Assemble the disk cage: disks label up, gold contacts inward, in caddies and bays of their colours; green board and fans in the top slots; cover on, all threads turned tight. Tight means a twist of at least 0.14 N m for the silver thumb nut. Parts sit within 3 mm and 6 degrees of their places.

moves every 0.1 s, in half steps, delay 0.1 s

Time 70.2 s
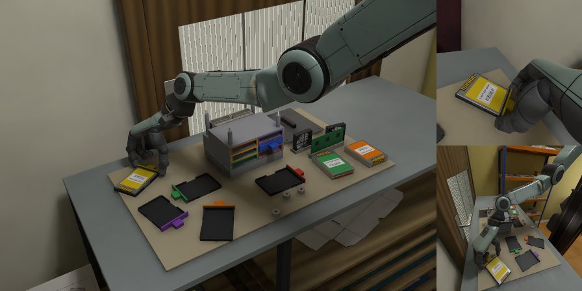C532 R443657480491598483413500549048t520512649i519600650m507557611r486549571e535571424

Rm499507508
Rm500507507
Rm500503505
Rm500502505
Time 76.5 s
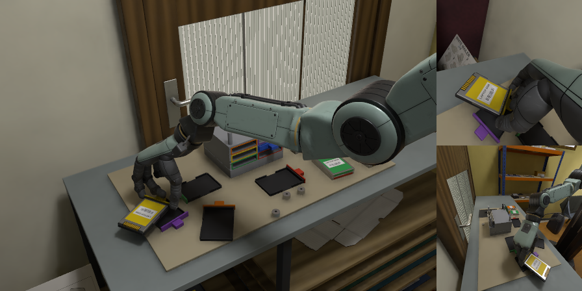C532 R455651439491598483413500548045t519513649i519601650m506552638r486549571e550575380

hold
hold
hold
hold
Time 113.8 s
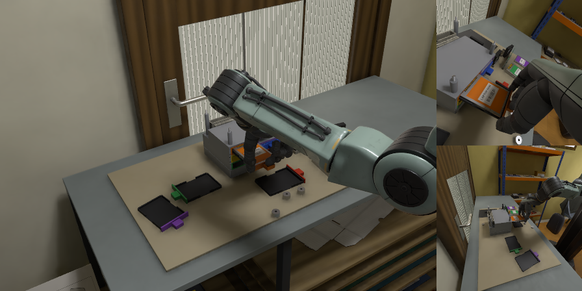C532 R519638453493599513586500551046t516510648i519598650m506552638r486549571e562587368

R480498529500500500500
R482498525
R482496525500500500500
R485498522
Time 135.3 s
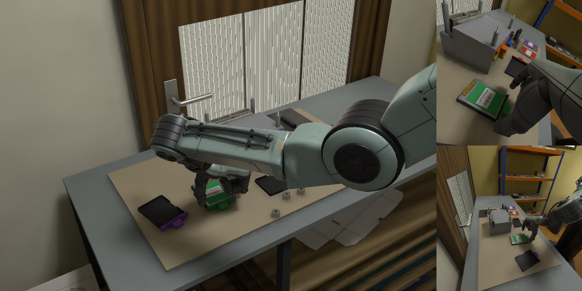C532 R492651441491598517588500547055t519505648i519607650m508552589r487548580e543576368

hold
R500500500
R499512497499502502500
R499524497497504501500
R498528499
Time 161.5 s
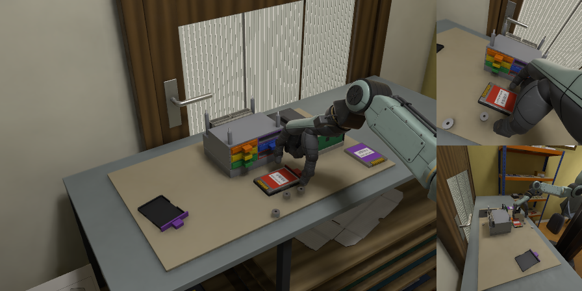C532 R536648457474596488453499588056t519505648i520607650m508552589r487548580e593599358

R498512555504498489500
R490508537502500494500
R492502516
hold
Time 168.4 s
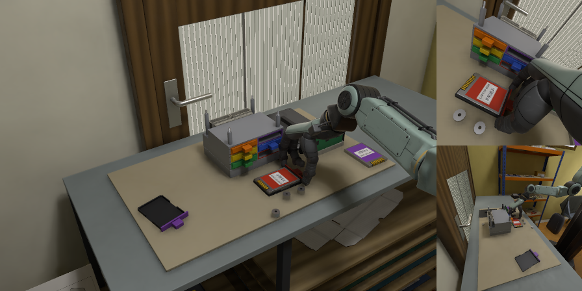C532 R538657468484598491452500588044t519511649i519599650m508550622r487549570e591596367

Rm499499503
Rm500501504
Rm500501504
Rm500501504
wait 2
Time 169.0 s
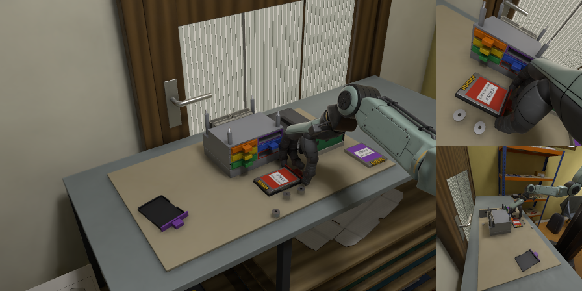C532 R538657468484598491452500588044t519511649i519599650m507550630r487549570e591596367

hold
Rm500502504
hold
Rm500502504
Rm500503505
hold
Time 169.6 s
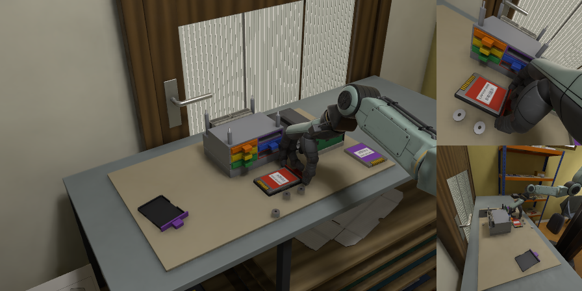C532 R538657468484598491452500588044t519511649i521599650m506550633r487549570e591596367

Rm500503505
hold
Rm500502502
Rm499504503
Rm499506505
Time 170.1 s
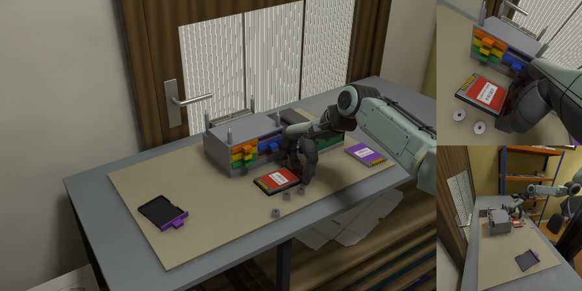C532 R538657468484598491452500588045t519511649i519599650m506552637r487549570e591596367

Rm498508506
Rm499509506
R500502500m499510507
R500488500
R501470498499504502500
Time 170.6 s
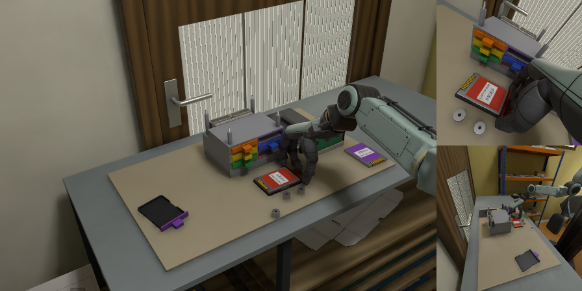C532 R538657468484598491452500588046t519511649i519599650m506554639r487549570e591596367

R504460484499516502500m501497498
R510462469500528500500m501494496
R513472460501542498500m500492494
R511482459501550498500
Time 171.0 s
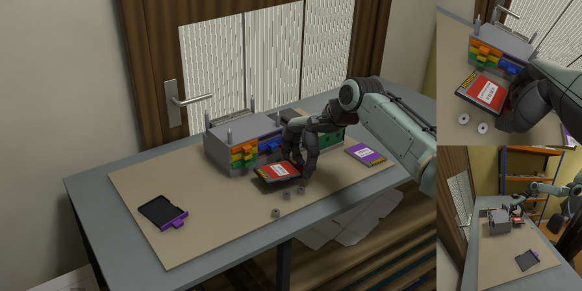C532 R539650465483598493462500593046t519511649i520600650m507553638r487549570e592598361

R509492467500554500500m500502501
R504496478500554500500m502510507
R501500485499554497500
R497504492499556497500
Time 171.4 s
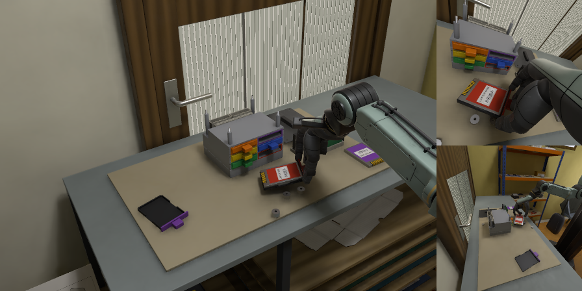C532 R541647458482598501501500600043t518512649i519600650m507549635r487549570e593600350

R494508498499556497500
R493508502499558497500
R492504503500560500500
R493502502500556500500
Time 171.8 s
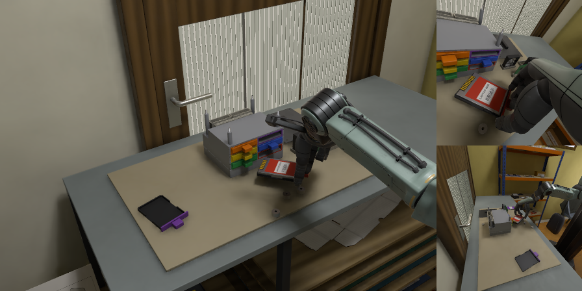C532 R541648457485599507543500590045t518512648i521600650m507553638r487549570e588599352

R494500500498552499500m500502502
R494498498498548499500m500503503
R496496499498544499500m500505504
R498496499498534499500m499506504
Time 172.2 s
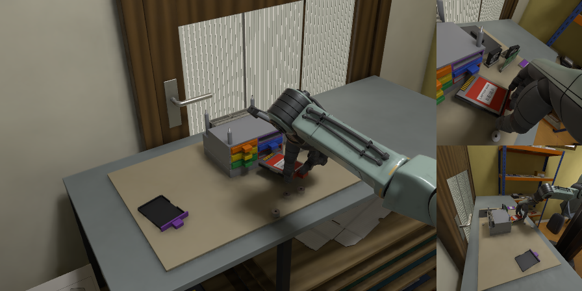C532 R539649457489599513576500565045t518512649i520600650m507552638r487549570e579596359

R498496499498522499500m499507504
R499498497498510499500m499508504
hold
hold
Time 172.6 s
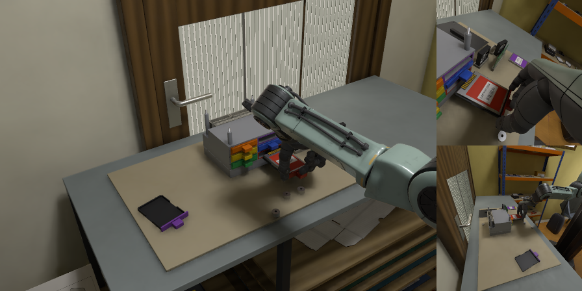C532 R539648457492599513586500550047t518512649i519600650m506555639r487549570e574593364

hold
R495500509494502498500
R490500515491502495500
hold
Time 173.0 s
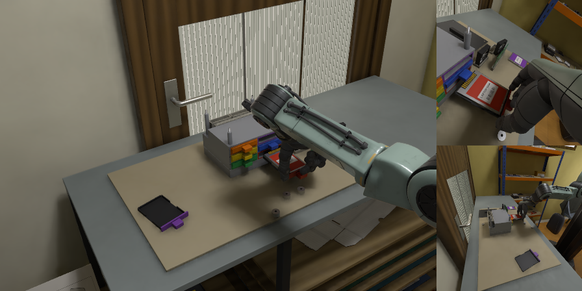C532 R539648457493599512587500550047t518512649i519600650m506557640r487549570e573593365

R499500504498500499500
hold
hold
hold
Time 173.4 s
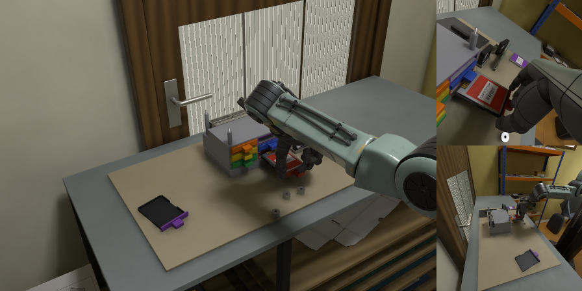C532 R538648459495599509587500549047t518512649i519600650m506557640r487549570e571591368

hold
R495500507498500499500
R494498510496500499500
R493498512
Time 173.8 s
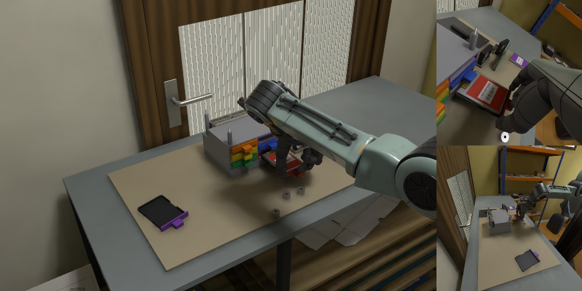C532 R538648459495600508587500549047t518512649i519600650m506557640r487549570e571590369

R494502510
R494502510
R494498510
hold
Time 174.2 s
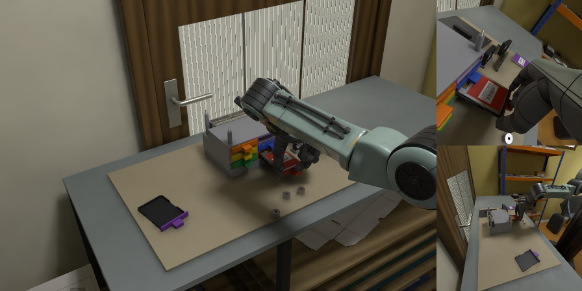C532 R536649461496600507587500549048t518512649i519600650m506557640r487549570e569589372

hold
hold
R492498514500500500500
R488498521
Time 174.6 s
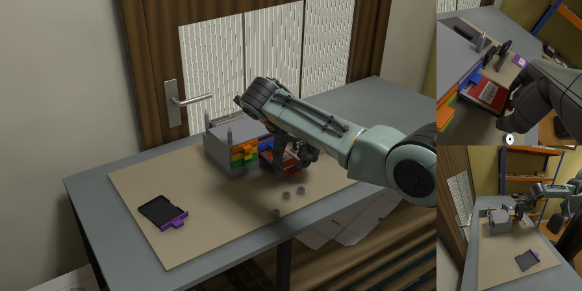C532 R536649462496600507587500549048t517512648i519600650m506558640r487549570e568588372

R484498526500500500500
R483498528
R482498530500500500500
R480496529
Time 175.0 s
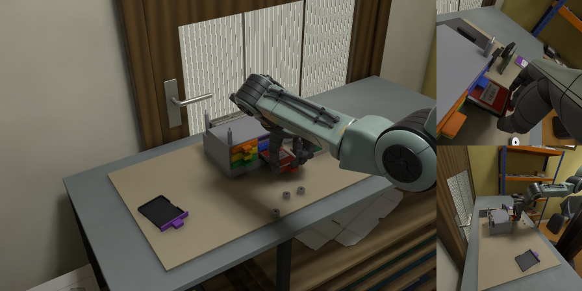C532 R534649466497600505587500549048t515512648i518600650m506558640r487549570e565585377

R481496527
R484498524
R489498517
R491498512
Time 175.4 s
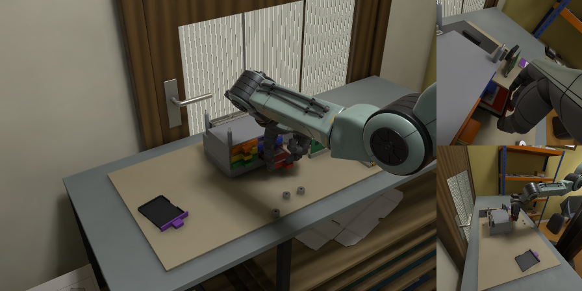C532 R532649470497600505587500549048t515512648i518600650m506558640r487549570e562581381

hold
hold
R495500507500498500500t505528496i504472496m500497499
Rt501510500i501491500m500499500
R496500505t500499500i500501500m500501500
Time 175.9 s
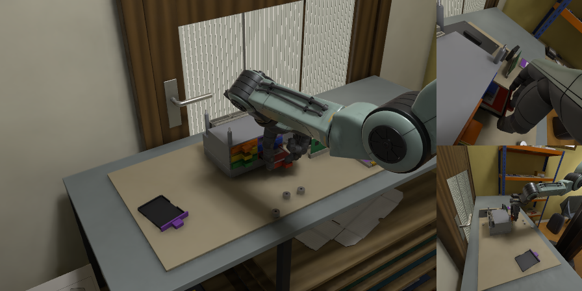C532 R532649470497600505587500549048t515512648i518600650m506558640r487549570e561580382

R497500503504500501500m500502501
R501502496510500506500i501500500
R507504488517498511500t501500500i501500500
R512506479523498513500t502498500i500502500m501492483r500499503
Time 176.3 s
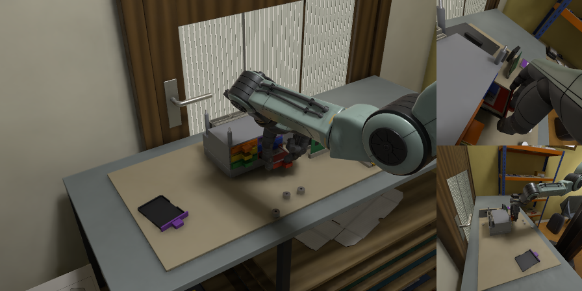C532 R531649470495600508587500549051t514510648i518603650m506558640r487549570e563582380

R516506476525500514500t503495500i500506500m502492463r500499506
R516508476523500513500t505494500i501509500m502493461r500499507
R512506481520498510500t503497500i501505500m501501471r500500506
R506504490512498507500i501500500m500501489r500500504
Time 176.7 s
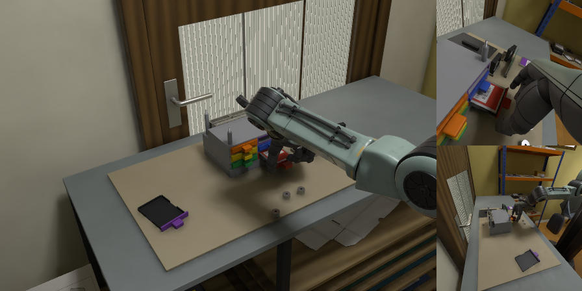C532 R534650466485596525587500550053t518506648i519609650m508549606r487548575e572592367

Rt500501500i500497500m500502492
Ri500497500m500502495r500500502
Ri500497500
Rt501503500m500501498
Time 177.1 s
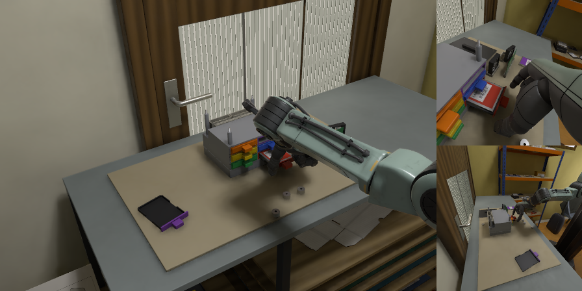C532 R534650465482594530586500551055t519506648i519608650m508551592r487548579e575594363

R499500502t501507500i500495500
Rt501510500i500492500
Rt500511500i500489500
Rt500511500i500489500
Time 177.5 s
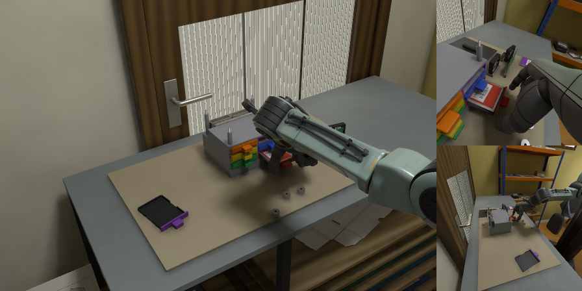C532 R534650466482594530586500551044t520513648i520601650m508552590r487548580e575594364

R499500502t500503500i500494500
Rt500507500i500492500m500500499r500500499
R497500501t500498500i500499500m500500499r500501500
R496500505t500502500i500497500m500500501r500501500
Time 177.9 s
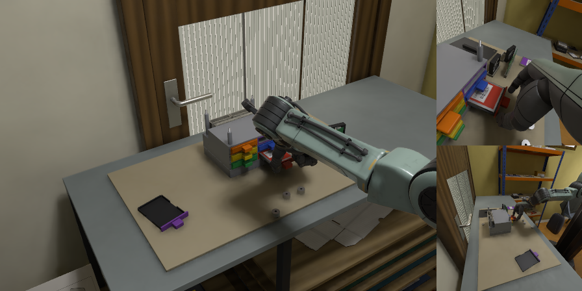C532 R534650466482594530586500551031t520521648i520591650m508552589r487548580e575594364

R493500512t500502500i500496500m500500501
R491498518t501515498i502484498m500500497r500500497
R486496525t503525496i503475495
R479496533t504523496i504477495m500500496r500500496
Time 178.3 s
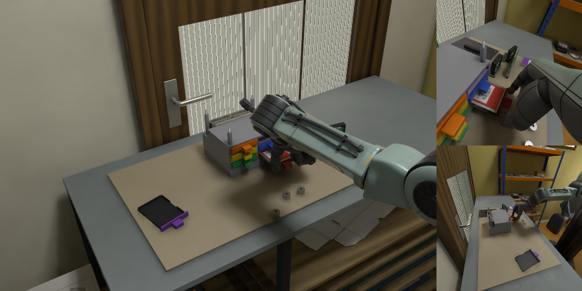C532 R533650468483594529586500550024t517526648i519587650m508552588r487549578e573593366

R475498537500500500500t503511498i502488497m500500496r500500497
R475498537t502503500i501495499m500500496r500500497
R477496538t502500501i500498501m500500496r500500497
R479496537t502498501i500499501m500500496r500500497
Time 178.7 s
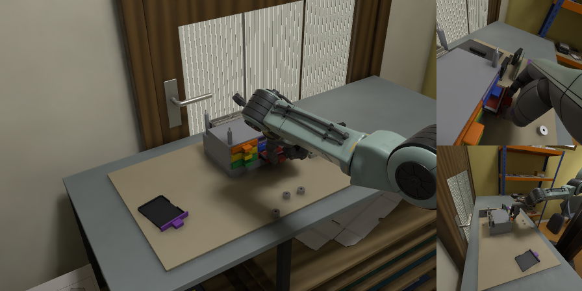C532 R529650474483594529587500550008t518537646i521577648m508552583r487549574e569589372

R481498531t502497501i500499501m500500496r500501497
R483498528t502498501m500501498
R485498522m500501501r500501500
R488498519t501498501i500500501m500500503r500500502
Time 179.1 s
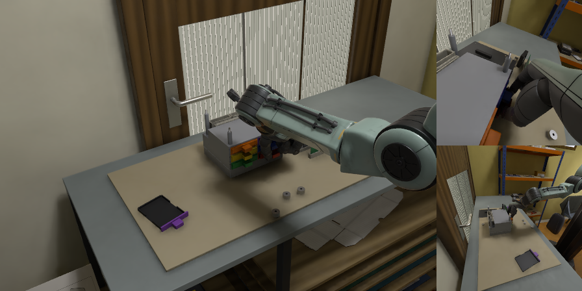C532 R527650479483594529587500550010t518535647i521576649m508553579r487550571e565585377

Rm500500504r500499503
Rm500500504r500499503
Rt501491501i499507500m500500504r500499503
R494500510t501490501i499511500m500500504r500500503
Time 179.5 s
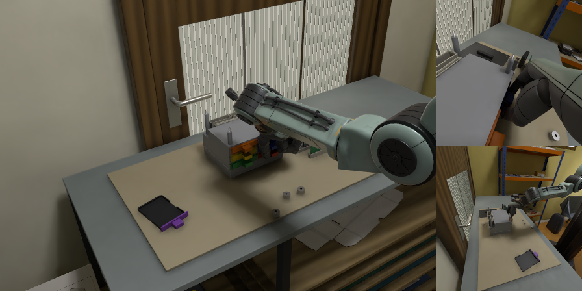C532 R526650480483594529587500550011t518534648i521576650m508553583r487549574e564583378

hold
Rr500500502
R499498508t502497500i499509501m500500501
R507494494t502493500i499512501m500500501
